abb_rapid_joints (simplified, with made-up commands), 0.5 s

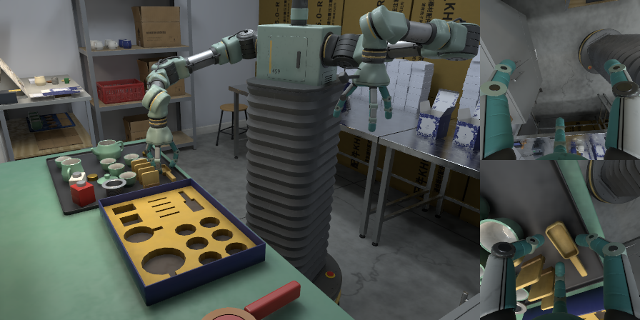R joints 70 38 -84 84 -135 99 99, 546 -239 933, 0 0 -100, -12 99 0, 57, tips 0 -37 147, 32 18 147, -32 18 147. L joints 123 75 -109 117 -118 121 -90, 376 404 1180, 0 0 -100, 0 -100 0, 142, tips 0 82 147, 71 -41 147, -71 -41 147. Torso joints 491. Base. Camera 1376 706 1456, -75 -54 -38, -59 81 0
T_ROB_R: MoveAbsJ [70.3,37.7,-83.7,83.5,-135.4,99.1,98.8], v10, fine, tool0;
T_ROB_R: g_MoveTo 57.0;
T_ROB_R: Set_thumb [0.0,-36.5,146.7];
T_ROB_R: Set_index [31.5,18.3,146.6];
T_ROB_R: Set_middle [-31.6,18.3,146.6];
T_ROB_L: MoveAbsJ [123.1,75.3,-109.0,117.3,-118.4,121.1,-90.0], v10, fine, tool0;
T_ROB_L: g_MoveTo 142.1;
T_ROB_L: Set_thumb [0.0,82.0,146.6];
T_ROB_L: Set_index [71.1,-41.0,146.5];
T_ROB_L: Set_middle [-71.1,-41.0,146.5];
Set_torso [491.1];
Set_base [0.0,0.0,0.0];

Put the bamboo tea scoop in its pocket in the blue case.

T_ROB_R: MoveAbsJ [69.1,37.3,-83.6,82.7,-135.7,97.8,99.0], v30, fine, tool0;
T_ROB_R: g_MoveTo 55.9;
T_ROB_R: Set_thumb [0.0,-34.0,146.7];
T_ROB_R: Set_index [29.7,17.0,146.6];
T_ROB_R: Set_middle [-29.7,17.0,146.6];
